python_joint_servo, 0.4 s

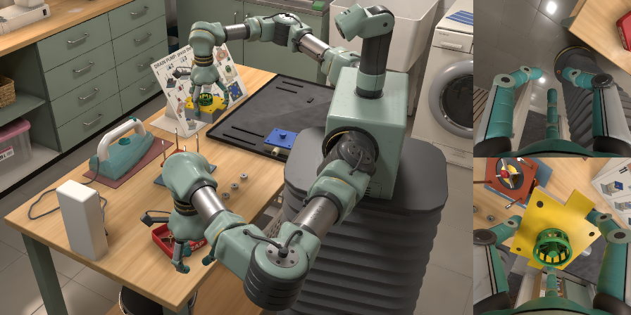R joints 99 45 -94 88 -121 113 -75, 544 -287 213, 0 0 -100, -16 -99 0, 108, tips 0 -57 147, 58 32 147, -55 31 147. L joints 117 82 -105 127 -121 119 -40, 336 402 225, 0 0 -100, 71 -70 0, 37, tips 0 27 146, 23 -13 146, -23 -13 146. Torso joints 432. Base. Camera 14 1153 1060, 23 -79 -57, -96 -28 0
right.servo_j([1.721, 0.786, -1.637, 1.536, -2.118, 1.976, -1.311])
right.gripper.move(0.108)
right.move_thumb(0.000, -0.057, 0.147)
right.move_index(0.058, 0.032, 0.147)
right.move_middle(-0.055, 0.031, 0.147)
left.servo_j([2.036, 1.430, -1.836, 2.211, -2.115, 2.084, -0.701])
left.gripper.move(0.037)
left.move_thumb(0.000, 0.027, 0.146)
left.move_index(0.023, -0.013, 0.146)
left.move_middle(-0.023, -0.013, 0.146)
torso.move(0.432)
base.move(0.000, 0.000, 0.000)

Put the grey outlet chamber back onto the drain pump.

right.servo_j([1.698, 0.501, -1.617, 1.349, -2.111, 1.964, -1.207])
right.gripper.move(0.093)
right.move_thumb(0.000, -0.027, 0.143)
right.move_index(0.009, 0.010, 0.140)
right.move_middle(-0.007, 0.007, 0.137)
left.servo_j([2.037, 1.431, -1.836, 2.213, -2.114, 2.085, -0.701])
left.move_thumb(0.000, 0.026, 0.146)
